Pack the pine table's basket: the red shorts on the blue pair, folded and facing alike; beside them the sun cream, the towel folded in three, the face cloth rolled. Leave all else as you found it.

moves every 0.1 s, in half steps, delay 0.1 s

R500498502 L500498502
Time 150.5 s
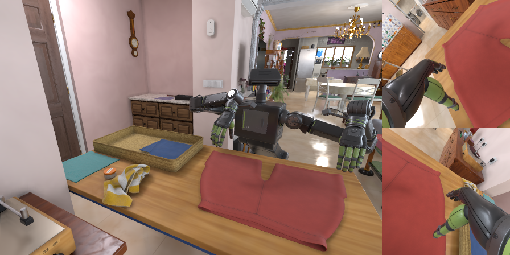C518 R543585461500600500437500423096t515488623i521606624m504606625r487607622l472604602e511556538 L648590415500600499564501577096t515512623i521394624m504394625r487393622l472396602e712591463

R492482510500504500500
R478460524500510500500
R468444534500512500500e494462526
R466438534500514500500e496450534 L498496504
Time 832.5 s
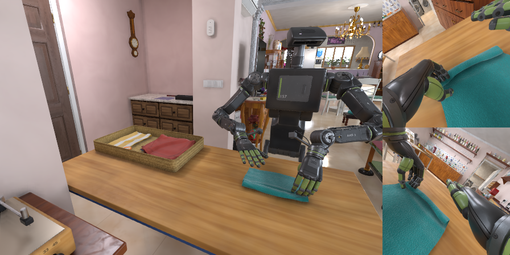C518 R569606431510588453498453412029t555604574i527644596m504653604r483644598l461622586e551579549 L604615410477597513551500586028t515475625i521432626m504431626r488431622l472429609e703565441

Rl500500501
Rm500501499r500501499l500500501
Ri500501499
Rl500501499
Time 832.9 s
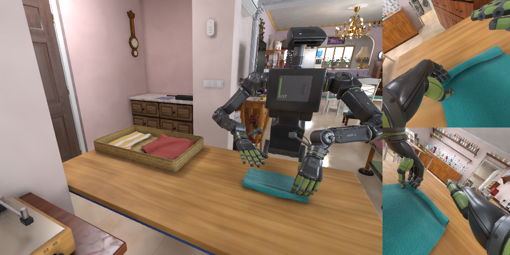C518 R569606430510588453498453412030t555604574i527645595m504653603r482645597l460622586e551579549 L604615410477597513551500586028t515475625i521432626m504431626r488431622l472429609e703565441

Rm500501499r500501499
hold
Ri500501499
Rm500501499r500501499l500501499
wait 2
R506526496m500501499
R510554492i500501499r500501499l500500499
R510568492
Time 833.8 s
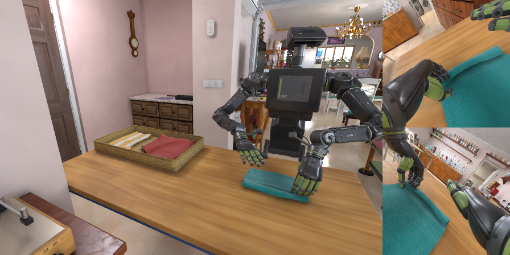C518 R569608430510588453498453412032t555604574i527646594m504655600r482647595l460624584e552580549 L604615410477597513551500586028t515475625i521432626m504431626r488431622l472429609e703565441

R510566492m500501499
R510564492l500501499
R508562494l500501499
R506550498m500501499r500501499
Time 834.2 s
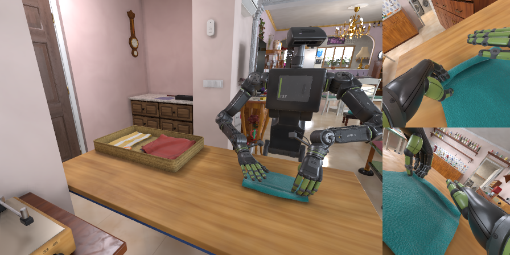C518 R571623428510588453498453412032t555604574i527647593m504656599r482648594l460622586e557584547 L604615410477597513550500586028t515475625i521432626m504431626r488431622l472429609e703565441

R502534500
R502528500
R500524500m500501499 L502496502
R500514502 L502488500
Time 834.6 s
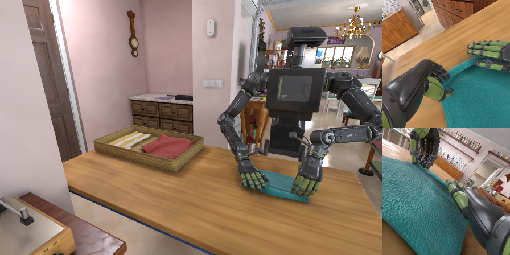C518 R572633427510588453498453412033t555604574i527647593m504657598r482649593l460623585e559585545 L604615410477597513551500586028t515475625i521432626m504431626r488431622l472429609e703565441

L500478500
R502498502m500501499 L500472500
L500472500498502500500
L500478502492508504500
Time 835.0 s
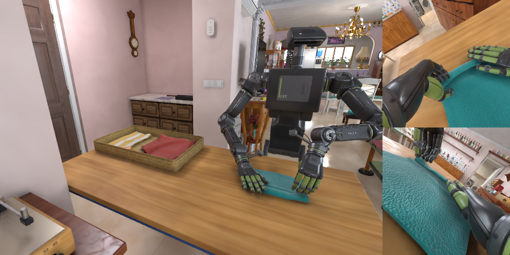C518 R572635427510588453498453412033t555604574i527647593m504657598r482649593l460623585e560585544 L604612410478597513550500586028t515475625i521432626m504431626r488431622l472429609e703564440

L500488508484512508500
Rm500500501 L500494510480516510500
L500494510480516510500
L502494510480516510500
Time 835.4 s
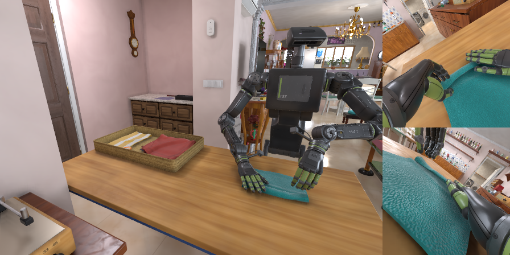C518 R572635427510588453498453412033t555604574i527647593m504658597r482649593l460623585e560586544 L604609410474596505557511581028t515475625i521432626m504431625r488431622l472429609e707564440

Rm500501499 L500492510480516510500
Rm500501499 L500494510480516510500
L500494510480516510500
Rm500501499 L502494508480516510500
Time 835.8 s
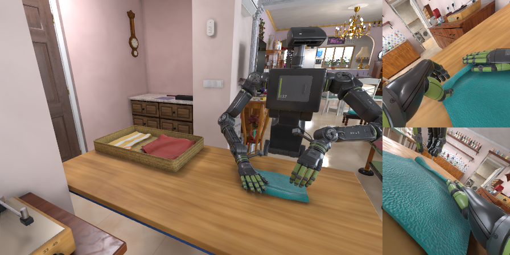C518 R572635427510588453498453412033t555604574i527647593m504657597r482649593l460623585e560586544 L603607412467594495565527571028t515475625i521432626m504431625r488431622l472429609e712566442

L502494508478516510500
L502494510478516510500
Rm500500501 L500494510482514508500
L500496506490508506500
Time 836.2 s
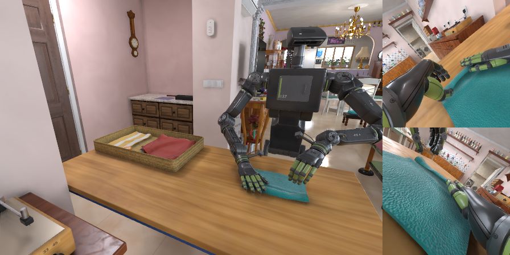C518 R572635427510588453498453412033t555604574i527647593m504658597r482649593l460623585e560586544 L603606413459590484570542557028t515475625i521432626m504431625r488431622l472429609e716569445

hold
Rm500501499
Rm500501499
Li500499500
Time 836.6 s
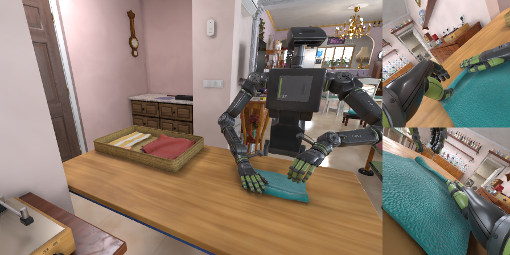C518 R572635427510588453498453412033t555604574i527647593m504657598r482649593l460623585e560586544 L603606414456588482571547553028t515475625i521432626m504431625r488431622l472429609e717570445

Rm500501499 Lt515493500i500487501m500495501r500499500
Lt539475492i502464497m500474504r499488502l499496500
Lt550456477i504439482m500443496r498468501l494481497
Rm500500501 Lt536443461i505442474m500431482r496441488l491467491
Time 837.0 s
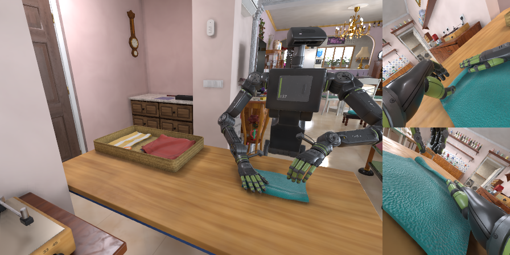C518 R572635427510588453498453412033t555604574i527647593m504658597r482649593l460623585e560586544 L603606414456588482571547553033t532468625i522418627m504423628r487428622l472428609e717570445

Lt503442455i503464477m501446475r496444480l490458481
Lt490462469i502484486m501474483l494471483
Rm500501499 Lt491483485i501494493m501490491r499485489l498485488
Rm500501499 Lt493494496i500496496m500495495r500491491l499494494
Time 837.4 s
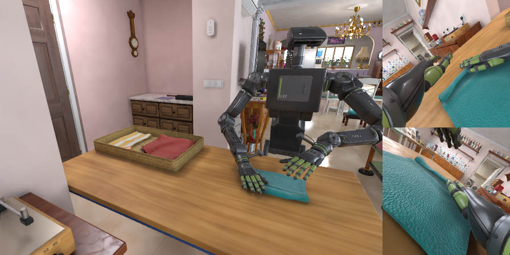C518 R572635427510588453498453412033t555604574i527647593m504656599r482649593l460623585e560586544 L603606414456588482571547553031t563402578i526360601m504352607r483365607l461385594e717570445

Lt496497498i500499499m500498498r500498498l500499499
Rm500501499 Li500499499m500498498r500499499l499499498
Lr500498498l500499499
Lr500498498
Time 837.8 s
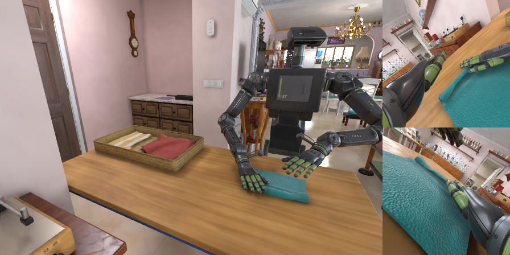C518 R572635427510588453498453412033t555604574i527647593m504657598r482649593l460623585e560586544 L603606414456588482571547553028t556396573i527357597m505348604r483359601l461381589e717570445

Rm500500501 Lm500499499r500499499l500499498
Lr500499499l500499499
hold
Rm500501499 Ll499500500
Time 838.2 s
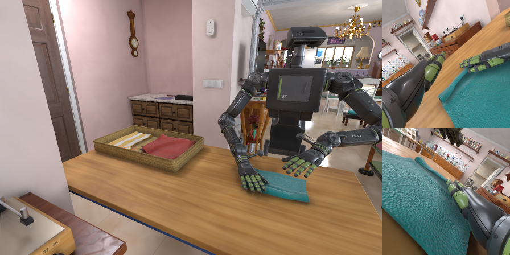C518 R572635427510588453498453412033t555604574i527647593m504657598r482649593l460623585e560586544 L603606414456588482571547553029t556395573i527356597m505347602r483356599l461379587e717570445

Rm500501499 Lr500499499l500499499
Ll500499499
Rm500501499
Lr500499499l500500499
Ll500500499
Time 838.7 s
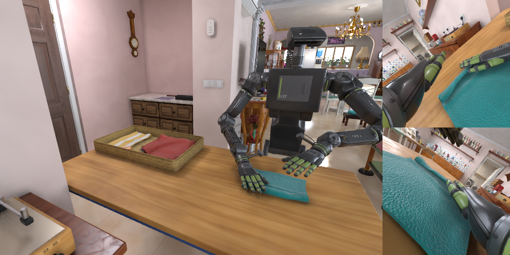C518 R572635427510588453498453412033t555604574i527647593m504657597r482649593l460623585e560586544 L603606414456588482571547553029t556395573i527356597m505347602r482355598l460377585e717570445

Rm500500501 L500502502l499500500
L498524500498500500500r500499499l500501501
L494550500l500500501e486522514
R500498502498500498500m500501499 L494564502
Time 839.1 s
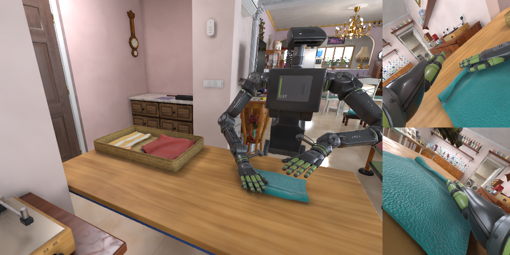C518 R572635427510588453498453412033t555604574i527647593m504657598r482649593l460623585e560586544 L603608413456588482571547552029t556395573i527356597m505347602r482354597l460377585e717571446

Rm500501499 L494566500
R500498502 L494564500r500499499l500500499
Rm500501499 L494562502
L498548502
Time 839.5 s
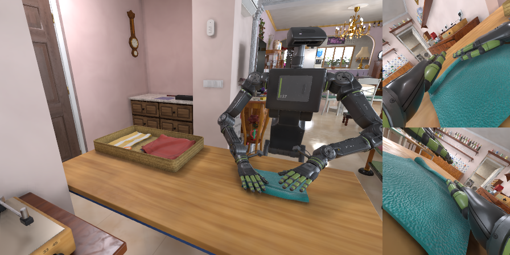C518 R572635427511587453497453412033t555604574i527647593m504657597r482649593l460623585e559585544 L601623413456588482571547552029t556395573i527356597m505347602r482353596l460377586e713577451

L500534502l500499499
Rm500500501 L502526500r500499499l500499499
R502496502 L502526502
R504496508 L504514508
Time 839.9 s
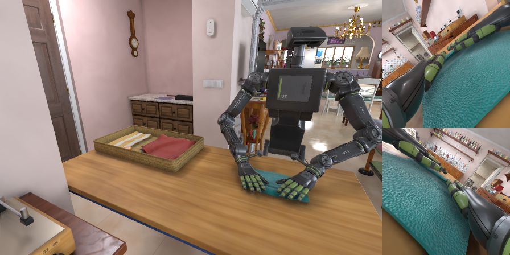C518 R572635427511587453497453412034t555604574i527647593m504658596r482649593l460623585e559585544 L600632413456588482571547552029t556395573i527356597m505347602r482353595l460378587e710582455

R508494516m500501499 L508500514
R510494518m500501499 L510494514
R510494518 L508496516r500499499
R510494518m500500499 L508496516
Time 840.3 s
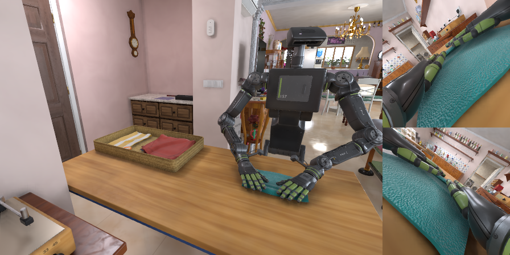C518 R573634430511587453497453412033t555604574i527647593m504657597r482649593l460623585e560587547 L602634415456588481571547552029t556395573i527356597m505347602r482352594l460378586e711584458

R508496514 L508496514
Rm500501499
Rm500501499
Rm500501499
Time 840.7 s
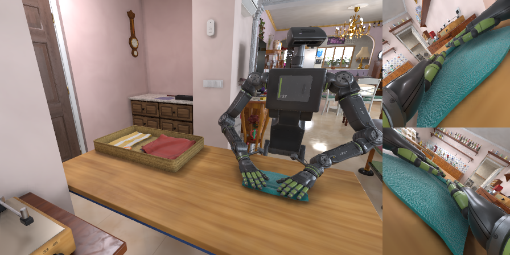C518 R574634432511587453497453412032t555604574i527647593m504655600r482649593l460623585e561588550 L603633418456588481571547552029t556395573i527356597m505347602r482352593l460378586e713585459

R502498502m500501499 L502498504
R502498506
R504496510 L506498508
R508494514500500502500 L508496514
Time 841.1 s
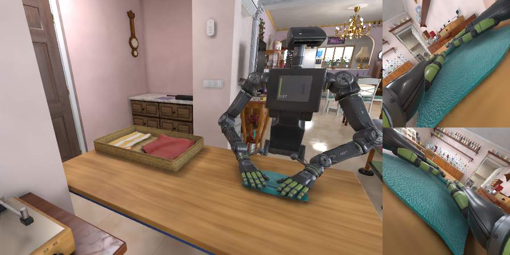C518 R574634432511587453497453412033t555604574i527647593m504656599r482649593l460623585e561588550 L603633418456588481571547552029t556395573i527356597m505347602r482351593l460378586e713585459

R510494516 L508496516
R510494518 L508496516
R508496518 L508496516
R508496516 L508496516
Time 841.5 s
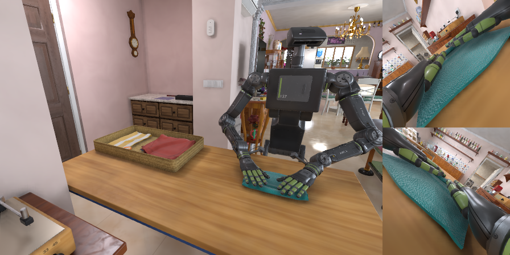C518 R576633436510588453498453412033t555604574i527647593m504656599r482649593l460623585e562589554 L604633421456588481571547552029t556395573i527356597m505347602r482351593l460378586e715586461

R508496512 L506496512
Lr500500499
hold
Lr500501501
